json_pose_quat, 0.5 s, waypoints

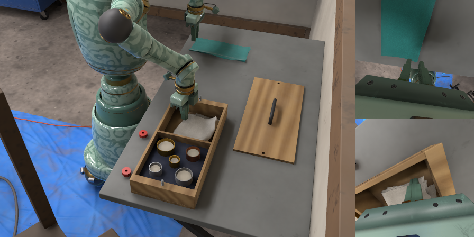R 193 -494 26, -1 0 -100, 72 70 -1, 0. L 353 -56 74, 0 0 -100, -57 -82 0, 20. Base. Camera -61 -1474 952, 17 71 -68, 97 -24 -1
{"right": {"position": [0.193, -0.494, 0.026], "rotation": [0.002, -0.390, -0.921, 0.002], "gripper": 0.000}, "left": {"position": [0.353, -0.056, 0.074], "rotation": [0.001, -0.954, 0.301, 0.002], "gripper": 0.020}, "base": [0.000, 0.000, 0.000]}

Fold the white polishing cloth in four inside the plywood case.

{"right": {"position": [0.205, -0.486, 0.024], "rotation": [0.003, -0.437, -0.899, -0.001]}}
